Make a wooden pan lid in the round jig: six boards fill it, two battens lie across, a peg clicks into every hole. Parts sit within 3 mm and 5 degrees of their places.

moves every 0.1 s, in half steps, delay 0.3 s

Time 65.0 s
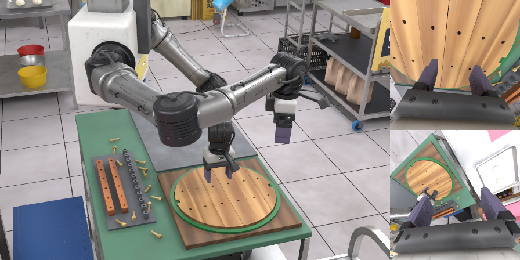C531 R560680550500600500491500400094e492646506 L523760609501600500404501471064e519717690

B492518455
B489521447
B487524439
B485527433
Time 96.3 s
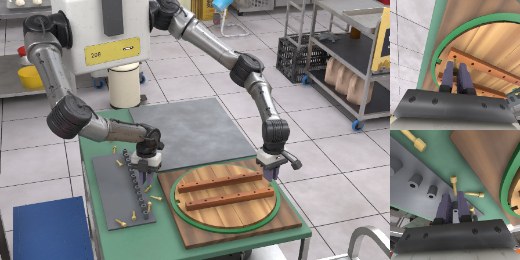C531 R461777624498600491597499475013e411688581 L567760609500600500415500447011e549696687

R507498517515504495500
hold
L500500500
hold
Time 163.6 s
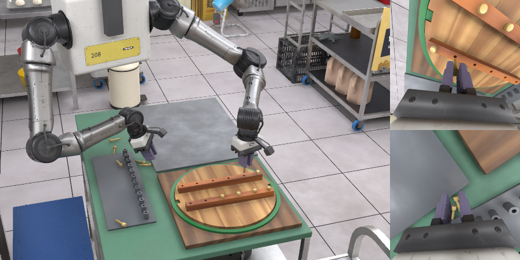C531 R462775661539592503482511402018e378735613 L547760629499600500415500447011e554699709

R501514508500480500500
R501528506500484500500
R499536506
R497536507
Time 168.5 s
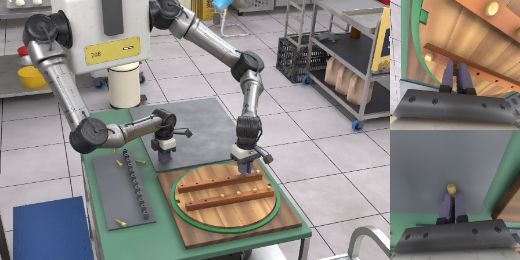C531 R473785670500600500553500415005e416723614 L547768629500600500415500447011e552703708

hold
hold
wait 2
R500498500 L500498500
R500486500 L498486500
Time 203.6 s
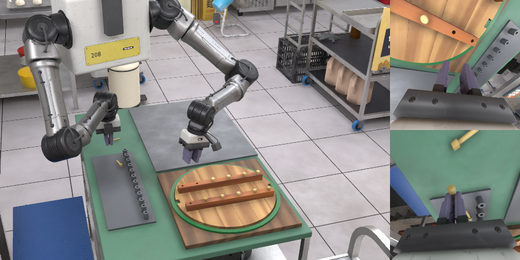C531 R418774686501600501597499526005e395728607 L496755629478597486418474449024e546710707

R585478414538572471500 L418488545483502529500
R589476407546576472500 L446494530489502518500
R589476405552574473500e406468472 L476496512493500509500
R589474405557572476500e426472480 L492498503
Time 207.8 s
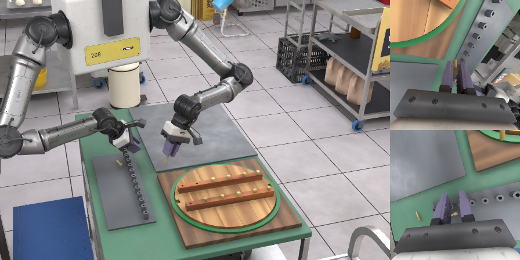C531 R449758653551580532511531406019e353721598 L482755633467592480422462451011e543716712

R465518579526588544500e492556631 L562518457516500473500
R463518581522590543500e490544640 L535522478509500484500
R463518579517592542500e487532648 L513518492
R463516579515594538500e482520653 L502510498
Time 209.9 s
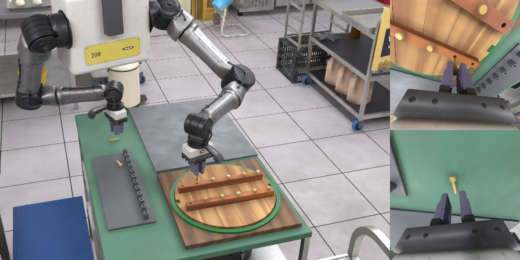C531 R423777711500600500439500579019e341731703 L505760616500600500415500447011e542708689

R500530500 L500520500
R500528500 L500524502
R500524500500500500480 L500526502
R500514502e503506491 L498524502
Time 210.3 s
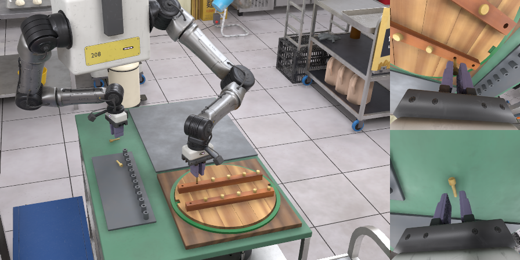C531 R423782711500600500440500580019e341731703 L505762616500600500415500447011e541709689

R500506500 L498518500
L500512500
R498502500
hold
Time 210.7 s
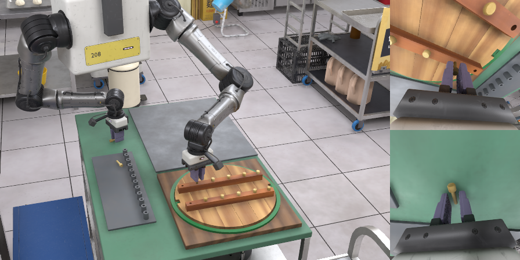C531 R423787711500600500440500580019e342732701 L505767617500600500415500447011e540711690

hold
L498506500500500500513
hold
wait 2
R500500500 L500500500
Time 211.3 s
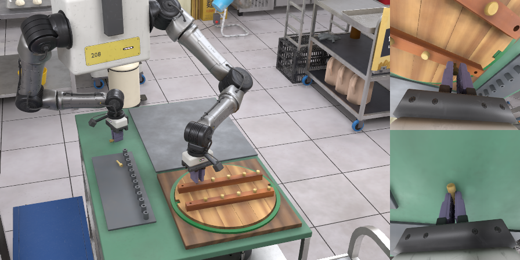C531 R423787711500600500440500580005e342733701 L505768617500600500415500447011e540711690

hold
R500498500 L502496500
R500486500 L500486498
R500472500 L495476497
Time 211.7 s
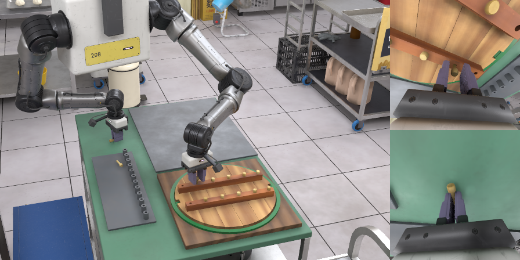C531 R423787711500600500440500580005e342733701 L505769617500600500415500447024e540712690

R500450500 L486480490
R500436500e498492513 L479494485
R501444496500494500500 L484512489
R508464488502486498500 L493524495
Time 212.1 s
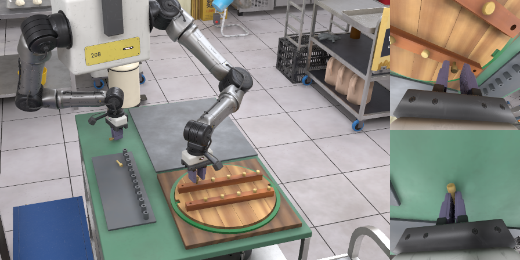C531 R423784711500600500440500580005e341732702 L504766616500600500415500447024e540711689

R523480472503468491500 L500532502
R534490451506446487500 L499538504
R545492431505424481500e531554395 L498528502
R555490421504408475500e538556366 L498514502
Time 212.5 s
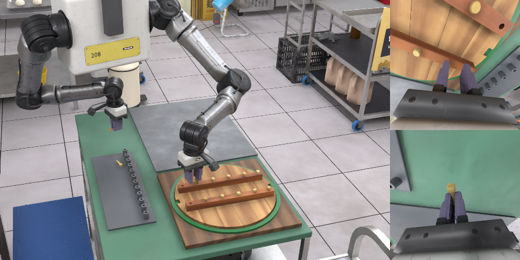C531 R423773710501600501436500577005e341731703 L502766614500600500415500447024e538711687

R559488417499404472500e542546355 L497494505498500502500
R558488415497404468500e541532349 L492474510495500507500
R558488415494404465500e538518345 L477460528487500520500
R558488415490406463500e538500343 L460458548478500534500
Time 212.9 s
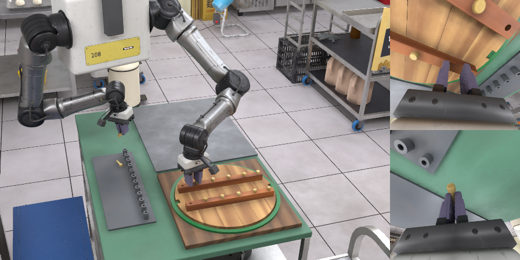C531 R433770696513599507406510534005e348741682 L502769614500600501415500447024e537713687

R559488419485408462500 L443460571472500548500
R559488417481410459500 L435456580467500554500e528504625
R558488415476410457500 L436458578467500554500e522498624
R558486415474412454500 L445462566470500548500
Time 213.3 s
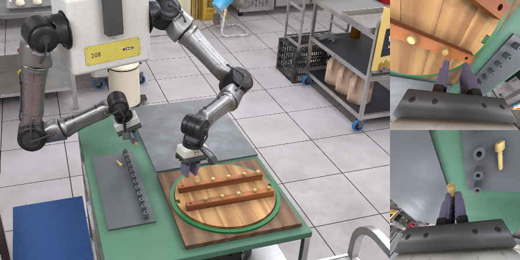C531 R446768678529594517413533464005e356746649 L497762620486599491416484448024e541713696

R558486415471416452500 L463474545479500532500
R556488415467420451500 L482486523491500516500
R556488415465422449500 L493494507497500507500
R555488419465428449500
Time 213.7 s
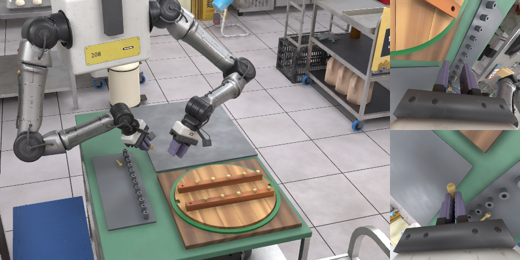C531 R459765660543586527469542415005e363737618 L483753636452582470430443456024e546713721

R544490436468444457500
R531494454476462470500
R516496477487478484500
R507498493495492493500
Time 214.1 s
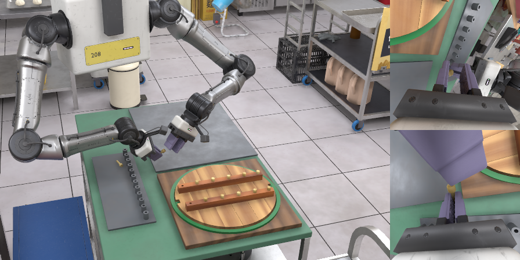C531 R471762642556575535534518408005e369723597 L481751639446577466435436459024e546713726

R500500500
hold
hold
hold
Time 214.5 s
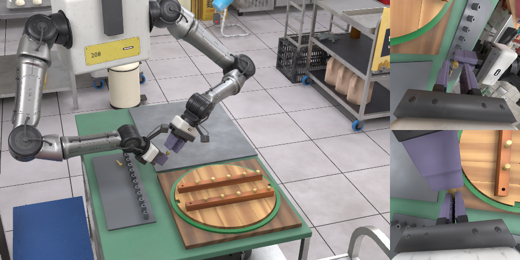C531 R475761635560571537553500415005e371718592 L481751639446577466435436459024e546713726

L491512495
L482524489500502500476
L482520491
L493510495
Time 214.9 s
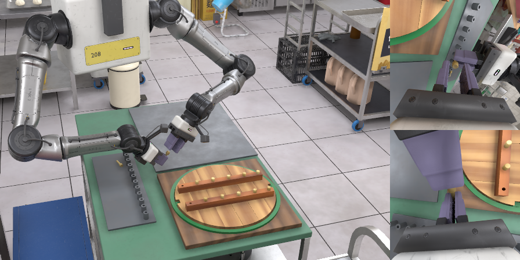C531 R475761635560571537552500415005e371718592 L481751639446577466435436459024e546713726

hold
hold
hold
hold
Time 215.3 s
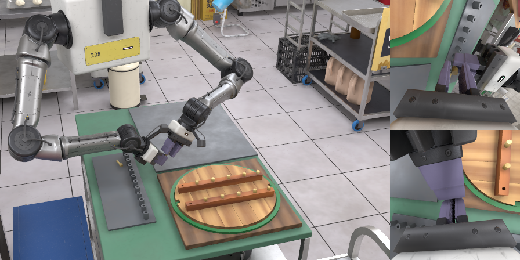C531 R475761635560571537552500415005e371718592 L478755637446577467434436460015e543716724

hold
hold
R500500500500498500514
hold
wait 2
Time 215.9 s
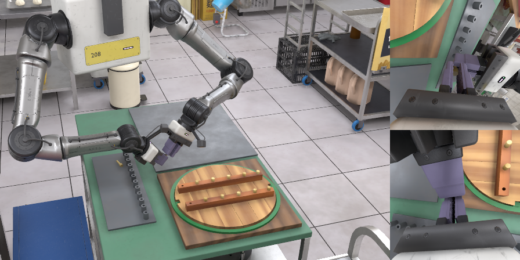C531 R475761635560571537552500415005e371718592 L478755637446577467434436460011e543716724

hold
hold
R493492495 L503496504
R480476487 L509488507
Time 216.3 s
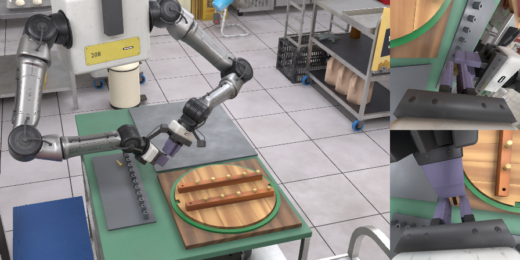C531 R475761635560571538553500415019e371718592 L478755637446577467434436460011e543716724

R475472484 L511484506
R482480489 L507488503
R487492498501506504500 L509496494502500498500
R483500509504512513500 L512500478505500493500
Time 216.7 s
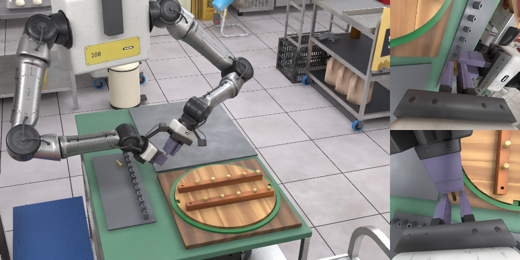C531 R473758634560571538553500415019e369716590 L479754638446577467434436460011e544715725

R468512526511526527500 L519504448511500482500
R447520544515544542500 L532508415517500471500
R431526557517562554500 L540510394522500464500
R423528562517574560500 L545510385524498461500
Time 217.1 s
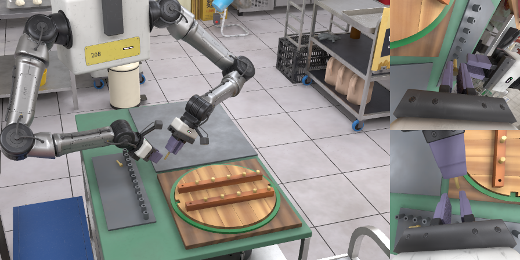C531 R469756634558573536549504413019e365716590 L481753636447579468433438459011e545714723

R418530565513580561500e490556569 L547508382523498459500
R416530565508584557500e491556579 L547508382525500457500
R416530567501586553500e489558591 L542508393524500461500
R416530567494586548500 L534512413519500468500
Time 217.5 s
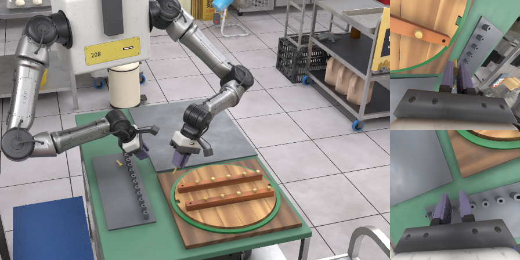C531 R455761645541588525503526403019e362726601 L489755615468593481421463451011e541713697

R427538559491576540500 L523518443510500478500
R443548546489560530500 L512520474504500489500
R464548529491538520500 L505516493501500496500
R484534515495518509500 L502508498
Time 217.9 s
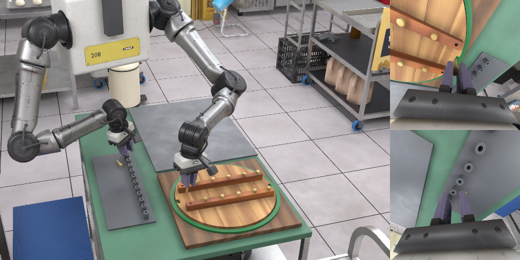C531 R438768659515599508437516424019e359737620 L498757593495600498415494447011e531706670

R494518503
hold
hold
hold
